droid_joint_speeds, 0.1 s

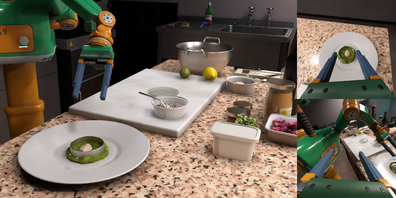R joints 77 47 -49 87 -27 94 -41, 284 -59 316, -48 84 -25, 87 40 -30, 80. L joints 130 -20 138 114 -67 -67 58, 475 189 146, 65 -32 -69, -45 -89 0, 60. Torso joints 840. Camera 1259 77 418, -89 31 -34, 32 95 1

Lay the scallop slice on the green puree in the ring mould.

done
